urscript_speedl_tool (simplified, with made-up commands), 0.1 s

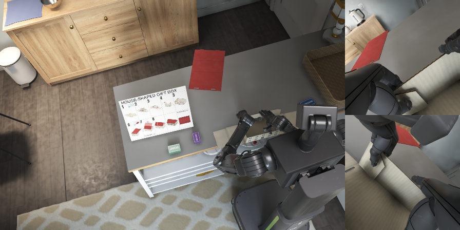R 379 1703 892, 0 100 0, -24 0 97, 81, tips 13 -32 89, 22 121 81, 4 129 86, -15 121 83, -32 104 71. L 260 1723 946, 14 99 4, 22 0 -98, 3, tips 13 -30 103, 18 -45 104, 6 -46 103, -10 -47 101, -23 -53 91. Base. Camera 2518, -10 86 50, 99 12 0

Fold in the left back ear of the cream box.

right: speedl(in_tool([0.000, 0.000, 0.000, 0.00, 0.00, 0.00]), a=5)
right: rq_move(0)
right: set_thumb([0.000, 0.000, 0.000])
right: set_index([0.000, 0.000, 0.000])
right: set_middle([0.000, 0.000, 0.000])
right: set_ring([0.000, 0.000, 0.000])
right: set_little([0.000, 0.000, 0.000])
left: speedl(in_tool([0.000, 0.000, 0.000, 0.00, 0.00, 0.00]), a=5)
left: rq_move(255)
left: set_thumb([0.001, -0.019, -0.015])
left: set_index([0.000, 0.000, 0.000])
left: set_middle([0.000, 0.000, 0.000])
left: set_ring([-0.003, 0.012, -0.008])
left: set_little([0.000, 0.000, 0.000])
set_base([0.000, 0.000, 0.00])
